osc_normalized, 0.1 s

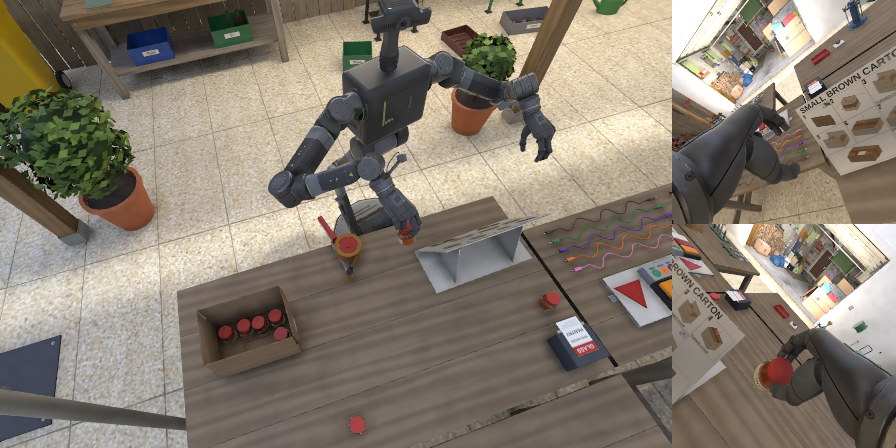R 468 -271 365, 24 3 -97, 96 13 24, 39, tips 15 19 124, 24 72 125, 6 73 125, -11 43 56, -22 42 51. L 469 267 364, 24 -3 -97, -96 13 -24, 55, tips 15 -12 124, 24 -82 125, 7 -82 125, -10 -40 66, -22 -39 60. Base. Camera 857 -715 1281, -48 25 -84, 53 85 -5

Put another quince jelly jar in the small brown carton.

[-0.001, -0.002, 0.000, 0.000, 0.000, 0.000, 0.50, 0.000, 0.000, 0.000, 0.000, 0.000, 0.000, 0.000, 0.000, 0.000, 0.000, 0.000, 0.000, 0.000, 0.000, 0.000, 0.000, -0.002, 0.001, 0.000, 0.000, 0.000, -0.16, 0.000, 0.000, 0.000, 0.000, 0.000, 0.000, 0.000, 0.000, 0.000, 0.000, 0.000, 0.000, 0.000, 0.000, 0.000, -0.009, 0.112, -0.091]
